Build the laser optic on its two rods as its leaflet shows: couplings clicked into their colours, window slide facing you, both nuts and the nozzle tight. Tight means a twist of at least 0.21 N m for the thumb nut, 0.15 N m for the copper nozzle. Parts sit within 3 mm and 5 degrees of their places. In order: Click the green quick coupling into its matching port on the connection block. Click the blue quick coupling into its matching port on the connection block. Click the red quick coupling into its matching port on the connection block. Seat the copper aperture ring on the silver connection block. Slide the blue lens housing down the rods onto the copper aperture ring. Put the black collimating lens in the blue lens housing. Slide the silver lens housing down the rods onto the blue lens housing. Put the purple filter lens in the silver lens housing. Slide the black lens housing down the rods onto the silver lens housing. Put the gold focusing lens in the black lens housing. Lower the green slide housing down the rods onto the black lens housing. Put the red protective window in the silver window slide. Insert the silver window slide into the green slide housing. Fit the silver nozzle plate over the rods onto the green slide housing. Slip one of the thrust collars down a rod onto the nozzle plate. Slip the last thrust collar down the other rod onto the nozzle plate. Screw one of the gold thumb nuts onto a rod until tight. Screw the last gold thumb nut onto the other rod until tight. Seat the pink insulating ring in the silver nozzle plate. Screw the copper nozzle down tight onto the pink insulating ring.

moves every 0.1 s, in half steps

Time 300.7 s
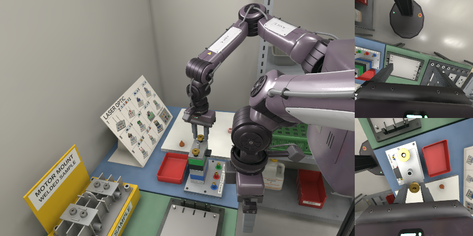C534 R505655442500600500408500539035e559555482 L522622339500600499487500401110e542518274

R501500499500402500500
R503500500500440500500
R503498497500478500500
R503498497
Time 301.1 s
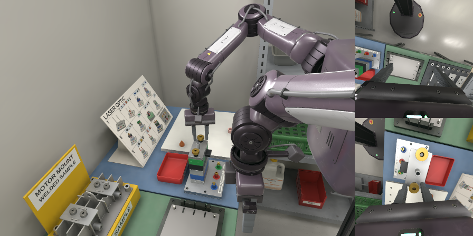C534 R505655442500600500400500502035e559555482 L522622339501600499487500401110e542518274

R501498499501500501465
hold
hold
hold
